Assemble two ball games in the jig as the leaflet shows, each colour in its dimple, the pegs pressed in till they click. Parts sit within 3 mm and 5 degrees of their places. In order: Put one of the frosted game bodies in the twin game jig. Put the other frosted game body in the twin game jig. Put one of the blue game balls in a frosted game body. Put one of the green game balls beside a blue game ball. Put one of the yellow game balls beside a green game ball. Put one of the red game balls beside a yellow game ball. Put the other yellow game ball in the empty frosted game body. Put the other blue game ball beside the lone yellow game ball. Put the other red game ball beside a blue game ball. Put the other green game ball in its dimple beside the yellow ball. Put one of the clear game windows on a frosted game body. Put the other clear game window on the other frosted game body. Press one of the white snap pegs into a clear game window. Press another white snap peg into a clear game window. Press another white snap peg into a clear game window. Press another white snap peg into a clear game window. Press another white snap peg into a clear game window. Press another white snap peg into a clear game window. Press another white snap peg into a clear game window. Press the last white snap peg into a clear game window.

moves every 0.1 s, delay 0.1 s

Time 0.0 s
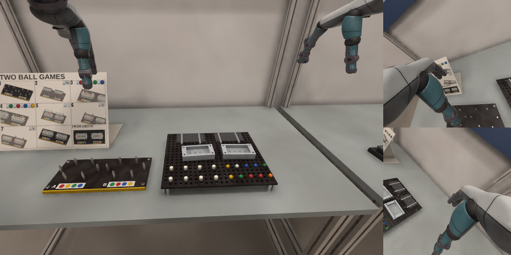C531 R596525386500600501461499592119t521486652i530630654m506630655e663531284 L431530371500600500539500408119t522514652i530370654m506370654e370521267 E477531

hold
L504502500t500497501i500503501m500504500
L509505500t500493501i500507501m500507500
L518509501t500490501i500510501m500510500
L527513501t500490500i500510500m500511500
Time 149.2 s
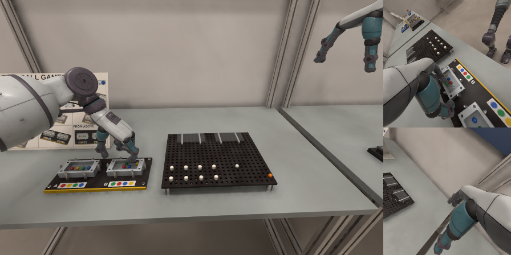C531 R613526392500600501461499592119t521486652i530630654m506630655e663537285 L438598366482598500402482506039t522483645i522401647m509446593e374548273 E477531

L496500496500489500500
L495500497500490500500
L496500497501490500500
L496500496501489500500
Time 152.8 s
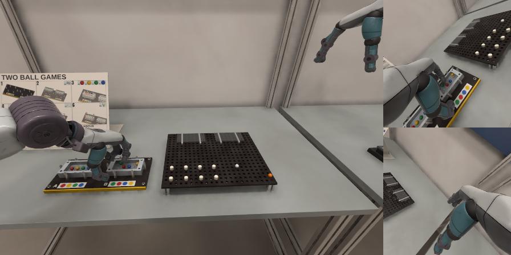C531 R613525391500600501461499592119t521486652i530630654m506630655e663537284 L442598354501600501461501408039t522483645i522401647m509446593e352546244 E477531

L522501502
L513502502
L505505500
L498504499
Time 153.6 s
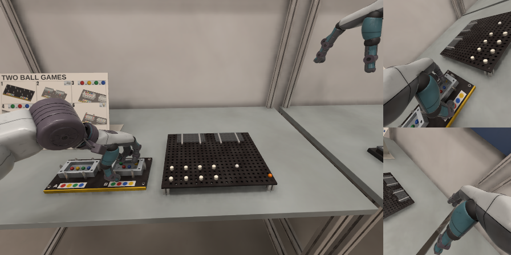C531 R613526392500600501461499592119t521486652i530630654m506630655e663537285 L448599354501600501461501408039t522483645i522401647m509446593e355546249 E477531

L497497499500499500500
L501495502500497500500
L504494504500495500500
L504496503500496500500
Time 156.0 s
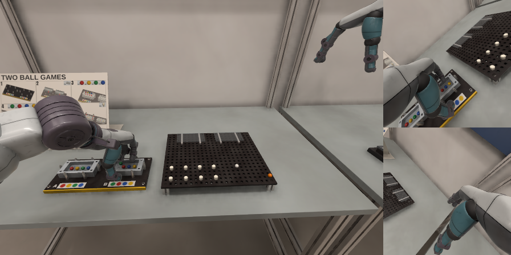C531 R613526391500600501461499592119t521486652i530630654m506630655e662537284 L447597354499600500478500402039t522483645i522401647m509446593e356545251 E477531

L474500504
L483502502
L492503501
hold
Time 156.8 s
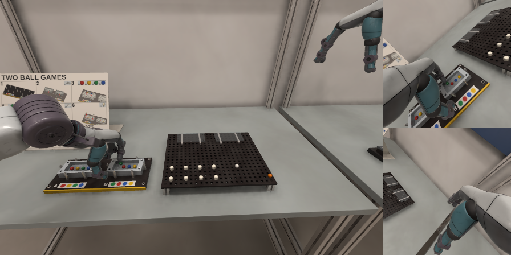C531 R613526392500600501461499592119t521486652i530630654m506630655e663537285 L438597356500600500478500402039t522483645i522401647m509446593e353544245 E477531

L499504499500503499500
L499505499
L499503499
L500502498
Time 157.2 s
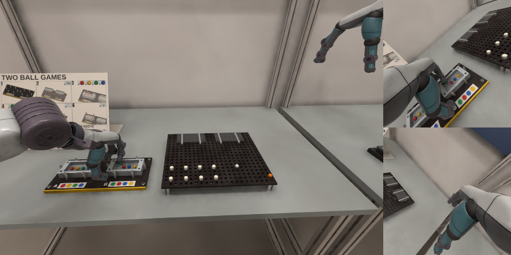C531 R613526392500600501461499592119t521486652i530630654m506630655e663537285 L437599356501600500475500403039t522483645i522401647m509446593e352545244 E477531

L500502497
L499502496
L499501495
L498500494
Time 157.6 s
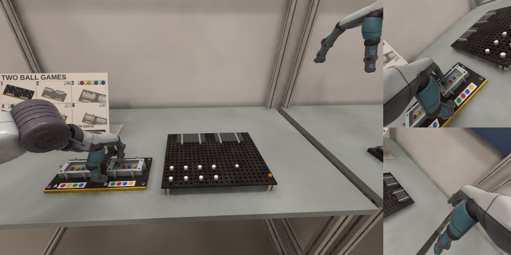C531 R613526392500600501461499592119t521486652i530630654m506630655e663537284 L437600354501600500475500403039t522483645i522401647m509446593e352546244 E477531

L498500495
L499497498
L501494500500499500500
L502490501500496500500
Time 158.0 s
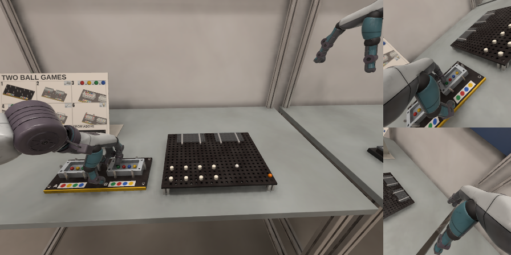C531 R613526392500600501461499592119t521486652i530630654m506630655e663537285 L437599353501600500476500403039t522483645i522401647m509446593e351546242 E477531

L503488500500493500500
L503487500500491500500e502490505
L503489499500491501500
L502493500500494501500
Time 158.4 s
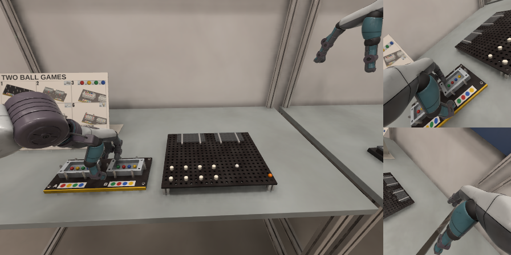C531 R613525391500600501461499592119t521486652i530630654m506630655e663537284 L438594353501600500486500401039t522483645i522401647m509446593e352543243 E477531

hold
hold
hold
L500494499
L501488500
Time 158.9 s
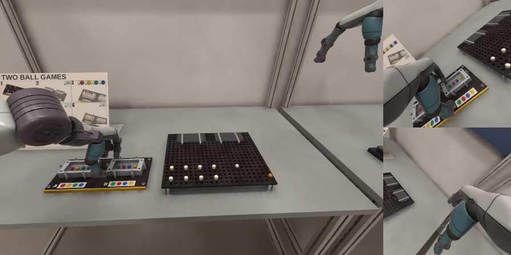C531 R613525391500600501461499592119t521486652i530630654m506630655e663537284 L438593353500600500489500401039t522483645i522401647m509446593e352542245 E477531

L506483504
L514483510
L526488519e517491529
L537494527e524493538
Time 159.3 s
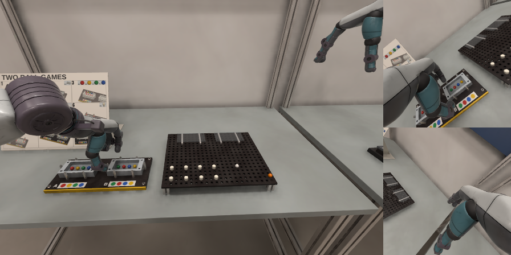C531 R613525391500600501461499592119t521486652i530630654m506630655e663537285 L441587354500600501489501401039t522483645i522401647m509446593e354539248 E477531

L543498531500499499500e530498544
L545500532500497498500e533500544
L545501532499496498500e535500542
L545499533500497498500e537499540
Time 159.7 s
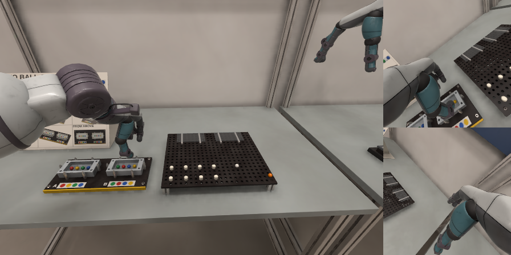C531 R613525391500600501461499592119t521486652i530630654m506630655e663536284 L457585366502600499491499400039t522483645i522401647m509446593e365537265 E477531

L544500532500497498500e537501537
L544501532500496497500e538502535
L544500533501496497500e540502533
L545500532501496498500e542501531
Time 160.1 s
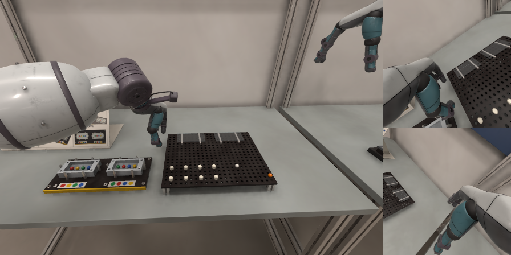C531 R613525391500600501461499592119t521486652i530630654m506630655e663536284 L476585380505600498496498400039t522483645i522401647m509446593e382537281 E477531

L544501531501496498500e545501530
L542502530500497498500e543502526
L532507524500497497500e533505519
L522511517501497498500
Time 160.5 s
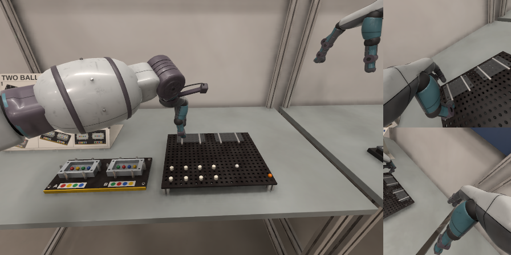C531 R613526392500600501461499592119t521486652i530630654m506630655e663537284 L495585393508600497501497400039t522483645i522401647m509446593e400538294 E477531

L510513509501497499500
L503513502501499499500
L499510500
L499507500
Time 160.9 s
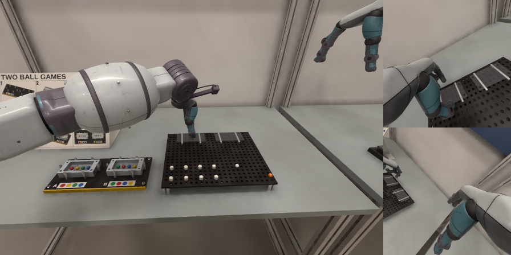C531 R613525391500600501461499592119t521486652i530630654m506630655e663536284 L501591397511599497504497400039t522483645i522401647m509446593e407541297 E477531

hold
hold
hold
hold
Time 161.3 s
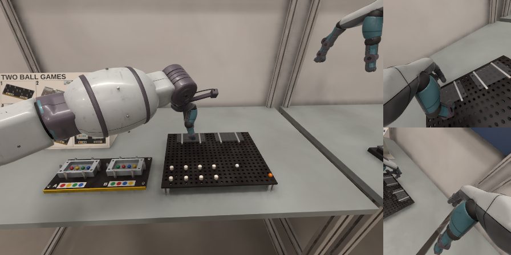C531 R613525391500600501461499592119t521486652i530630654m506630655e663537284 L501592397511599498504497400039t522483645i522401647m509446593e406542297 E477531

L500503500
L500507500
L500510500
L500509500
L500507500
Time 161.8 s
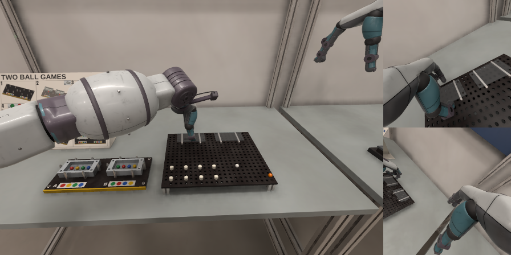C531 R613525391500600501461499592119t521486652i530630654m506630655e663537284 L501594397511599498504497400039t522483645i522401647m509446593e406543297 E477531

L500505499
hold
hold
hold
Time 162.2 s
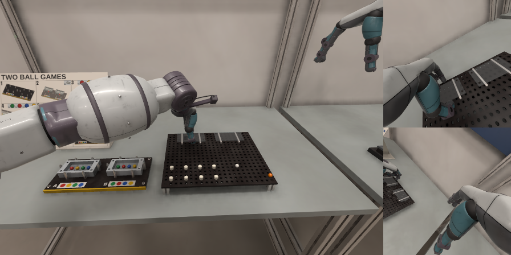C531 R613525391500600501461499592119t521486652i530630654m506630655e663537284 L501596397511599498504497400039t522483645i522401647m509446593e406545297 E477531

L500503500t501497494i501503494
L500505500t502495492i502505492
L500506500t501496492i501504492e502500501
L500504501t501496493i501504494e502498501
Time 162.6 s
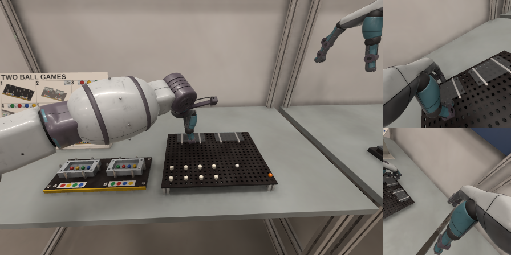C531 R613525391500600501461499592119t521486652i530630654m506630655e663537284 L501598397511599498504497400033t523479639i524405640m509446593e406546297 E477531

L500503500t501496495i501504496
L500502499i501504498
Lt499500502i500502500
L500500501t499497502i501505500m500500498
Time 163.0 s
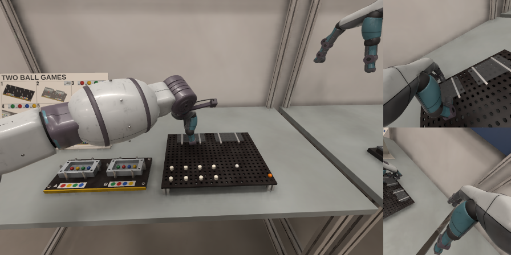C531 R613526392500600501461499592119t521486652i530630654m506630655e663537285 L501599397511599498504498400030t525477634i524406636m509446593e406546297 E477531

L500498501t499494501i501508499m500501496
L500495500t500493499
L500491500t501492498i501507497m500500496
L499487499m500500496
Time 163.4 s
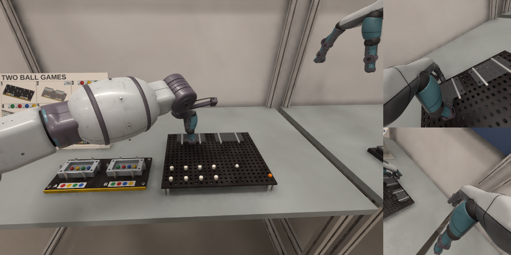C531 R613526392500600501461499592119t521486652i530630654m506630655e663537284 L501597397511599498504497400030t524477637i525408636m509447589e406545297 E477531

L494484497m500500496
L486483494i501507498m500500496
L472487489e475492487
L459493483m500500496e464495480
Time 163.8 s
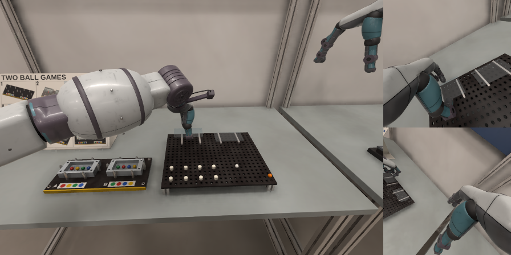C531 R613526392500600501461499592119t521486652i530630654m506630655e663537284 L497591395511599498504498400030t524477637i525408636m509446584e404543295 E477531

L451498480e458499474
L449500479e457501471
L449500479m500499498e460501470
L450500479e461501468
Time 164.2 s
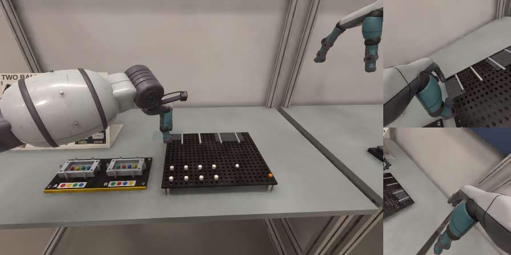C531 R613525391500600501461499592119t521486652i530630654m506630655e663537284 L477590387511599499504498400030t524477637i525408636m509446580e387541285 E477531

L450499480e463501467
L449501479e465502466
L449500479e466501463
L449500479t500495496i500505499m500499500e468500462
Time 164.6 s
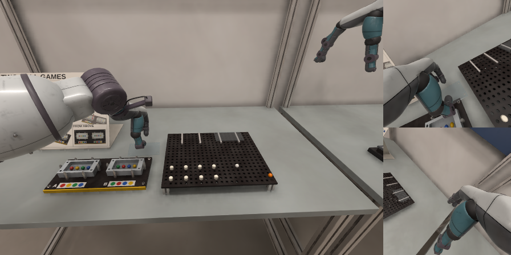C531 R613525391500600501461499592119t521486652i530630654m506630655e663537284 L456590379511599499504498400022t524471635i526413634m509445579e371542271 E477531

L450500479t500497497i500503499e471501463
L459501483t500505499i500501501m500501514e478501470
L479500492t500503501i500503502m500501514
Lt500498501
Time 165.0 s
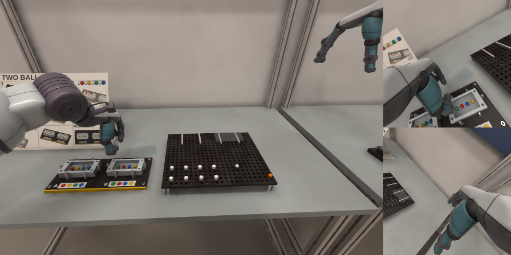C531 R613525392500600501461499592119t521486652i530630654m506630655e663537285 L437590371511599498504498400019t524471633i526416634m509446587e360543257 E477531

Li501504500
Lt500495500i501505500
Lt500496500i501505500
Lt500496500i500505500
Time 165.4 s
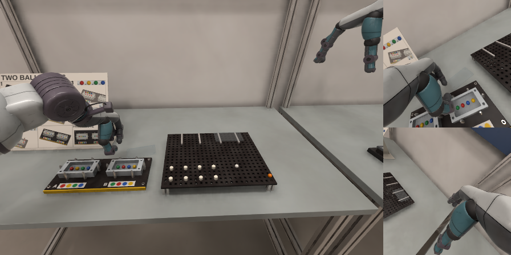C531 R613526392500600501461499592119t521486652i530630654m506630655e663537284 L437590371511599498504497400013t524467633i527422635m509446593e359543256 E477531

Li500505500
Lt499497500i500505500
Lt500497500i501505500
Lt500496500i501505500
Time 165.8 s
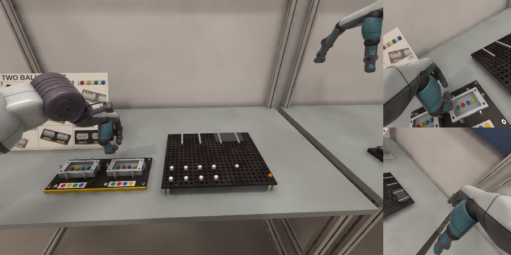C531 R613526392500600501461499592119t521486652i530630654m506630655e663537284 L437590371511599498504497400006t524463634i527428635m509446593e359543256 E477531

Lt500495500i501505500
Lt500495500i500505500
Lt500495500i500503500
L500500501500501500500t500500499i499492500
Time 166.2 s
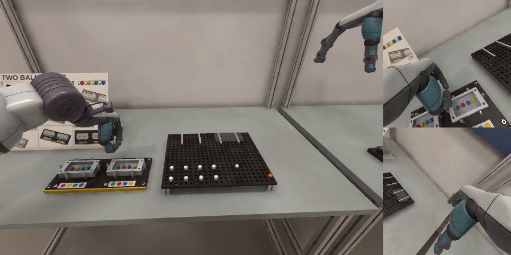C531 R613526392500600501461499592119t521486652i530630654m506630655e663537285 L437590371511599498504497400000t524457634i528434636m509446593e359543256 E477531

L501501502500503500500t500505500i499488500
L501502504500506501500t500509500i498486500
L502503506500510502500t500511500i498488500
L502503508499513502500t500510500i498489500
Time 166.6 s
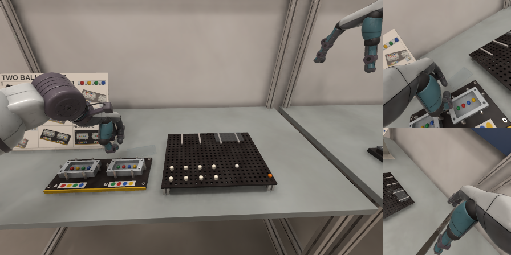C531 R613526392500600501461499592119t521486652i530630654m506630655e663537285 L438591372510599497498497400009t524463633i526421636m509446593e359543256 E477531

L503504509499516502500t500511500i499489500
L504504511499519502500t499511504i498490503
L504505512499519503500t497511510i498490509
L503504512499519503500t496508510i498495508e510500513
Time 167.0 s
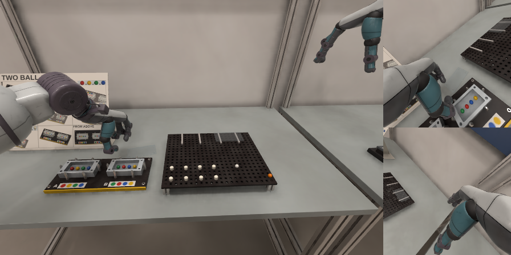C531 R613526392500600501461499592119t521486652i530630654m506630655e663537285 L439592376505600494474495404030t524476636i524407638m509446593e362544260 E477531

L504504511499519503500t497503506i498496506
L503504511499519502500t500502503i499498503
L504505511499519502500
L503505512499519503500
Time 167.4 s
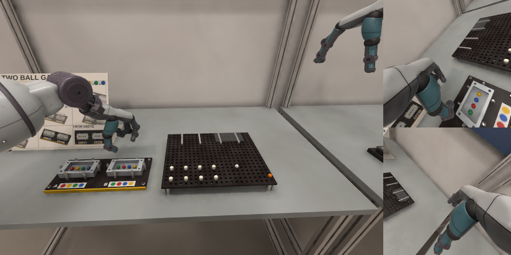C531 R613526392500600501461499592119t521486652i530630654m506630655e663537285 L440594381499600492449492415039t521482645i522401646m509446593e366546266 E477531

L504505511499519503500
L504505510499518503500
L503504509499516503500e515500515
L503503508499514502500
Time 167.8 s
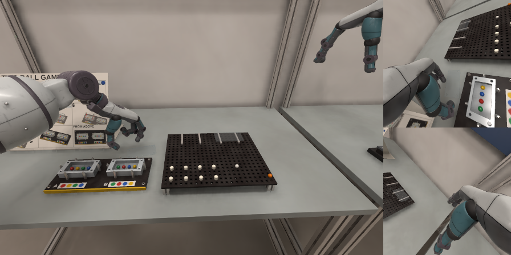C531 R613526392500600501461499592119t521486652i530630654m506630655e663537284 L442596385492599491426488434040t522483645i522401647m509446593e375548274 E477531

L502502507499511502500
L501504504500507501500
L501510502
L500514500
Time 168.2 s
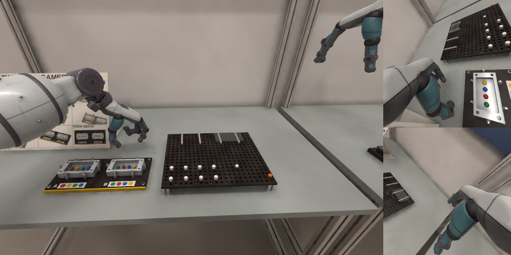C531 R613526392500600501461499592119t521486652i530630654m506630655e663537284 L442598388489599492419487442040t522483645i522401647m509446593e378548277 E477531

L500513500
L500509500
hold
hold
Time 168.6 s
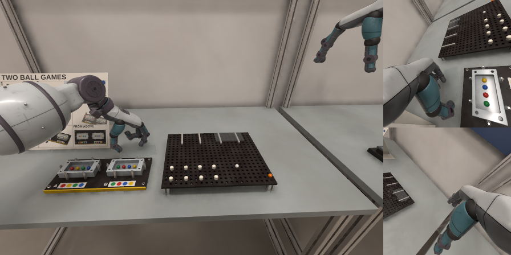C531 R613526392500600501461499592119t521486652i530630654m506630655e663537284 L442602388489599492419487442040t522483645i522401647m509446593e378551277 E477531

hold
L501504499
L501508499499500501500
L501509499
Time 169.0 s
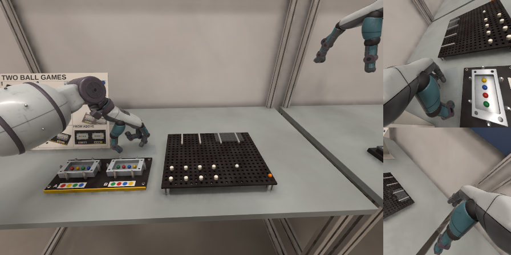C531 R613526392500600501461499592119t521486652i530630654m506630655e663537285 L442603387489599492420487442040t522483645i522401647m509446593e378552277 E477531

L501505500
L500505500
hold
hold
L499504500i500498501
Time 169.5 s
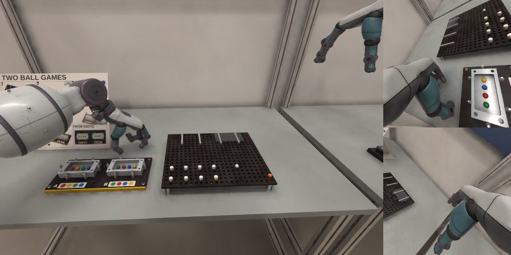C531 R613526392500600501461499592119t521486652i530630654m506630655e663537285 L443604388489599492420487442039t522483645i522402646m509446593e379553278 E477531

L499503502
L499503505e504496504
L499503508i499497501
L498503511i499496501
L499503513
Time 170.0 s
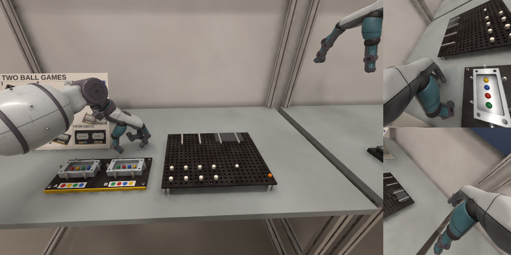C531 R613525392500600501461499592119t521486652i530630654m506630655e663537285 L442604389489599492420486442039t522483645i523403646m509446593e380552279 E477531

L499503514i499496501
L499503514i499495501
L499503513i499495500
L499504513500500501500
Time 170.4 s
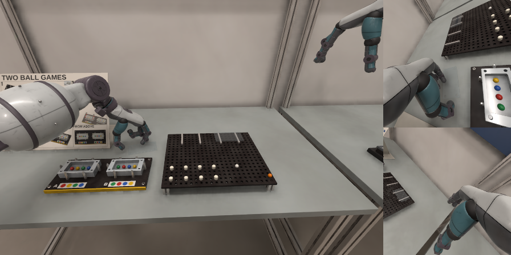C531 R613526392500600501461499592119t521486652i530630654m506630655e663537285 L442604395489599492419486442039t522483645i522402647m509446593e384552283 E477531

L499504511i499496500
L499503508
L499503505
Li499497501
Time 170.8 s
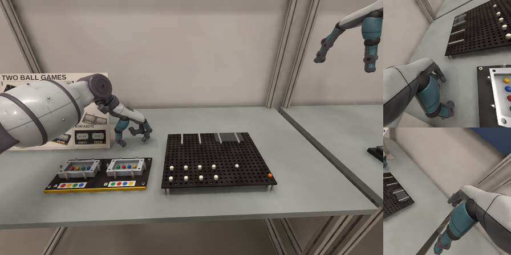C531 R613526392500600501461499592119t521486652i530630654m506630655e663537285 L442604399489599492419487443040t522483645i522400646m509446593e388552285 E477531

hold
hold
hold
hold
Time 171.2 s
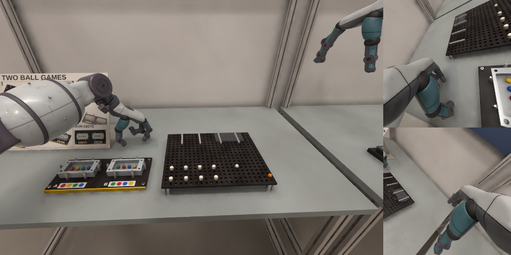C531 R613526392500600501461499592119t521486652i530630654m506630655e663537285 L442604399489599492419487442040t522483645i522400646m509446593e388552286 E477531

Li499499501
L499503500
L499499500
L499496500
L499492500i499500500
L500491500i500502499
L502494500
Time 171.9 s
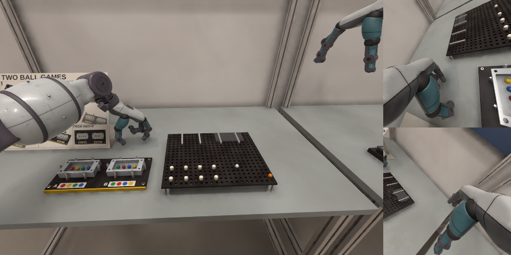C531 R613526391500600501461499592119t521486652i530630654m506630655e663537284 L442602399489599492419486442041t522483645i522399647m509446593e388551285 E477531

L503499501
L503501501e501496501
L504501501500498500500
L504499501501491499500
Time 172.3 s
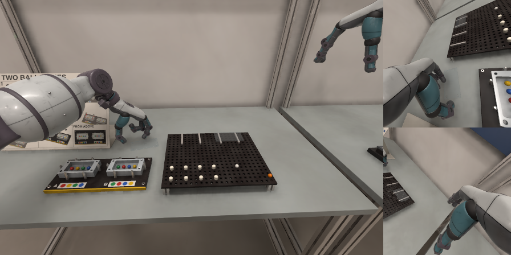C531 R613526391500600501461499592119t521486652i530630654m506630655e663537284 L443601399489599492420486442040t522483645i522401647m509446593e389550286 E477531

L504499501501485498500
L504499500501482497500
L504500500502481497500
L504500501502481498500
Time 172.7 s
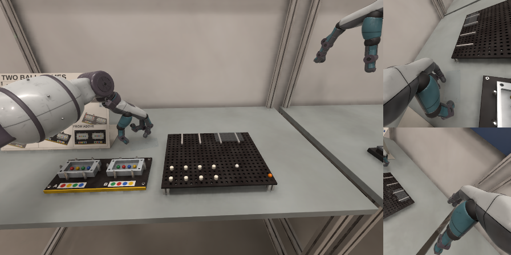C531 R613526391500600501461499592119t521486652i530630654m506630655e663537285 L445601400493599490431488429040t522483645i522401647m509446593e386549284 E477531

L504500501502481498500e491493494
L505500501502481498500e492491494
L505500500501481498500
L505500500501482497500
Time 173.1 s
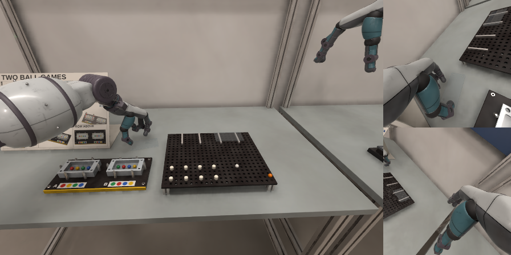C531 R613526391500600501461499592119t521486652i530630654m506630655e663537284 L447601400498600492453492412040t522483645i522401647m509446593e382547281 E477531

L504500501502482498500
L504500501502481498500
L505500501501481498500e499493499
L505500500501481498500e500493500
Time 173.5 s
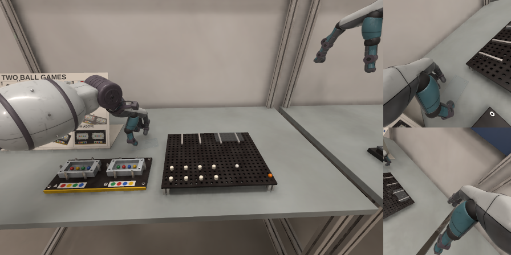C531 R613526392500600501461499592119t521486652i530630654m506630655e663537284 L449601400504600494479494402040t522483645i522401647m509446593e381545280 E477531

L505500500502481498500e501495501
L504501500501481498500e502497501
L503501501501482498500e503498502
L502500500501482498500
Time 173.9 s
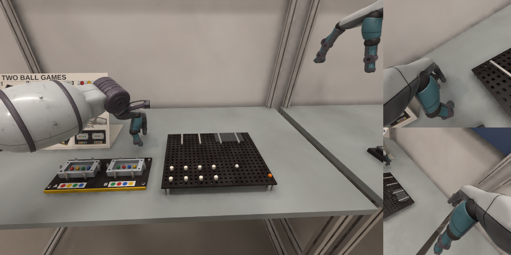C531 R613526392500600501461499592119t521486652i530630654m506630655e663537285 L451601401509600497506496400040t522483645i522401647m509446593e381543281 E477531

L501501500501484499500
L501502500501490500500
L501503500
L500502500500500500500
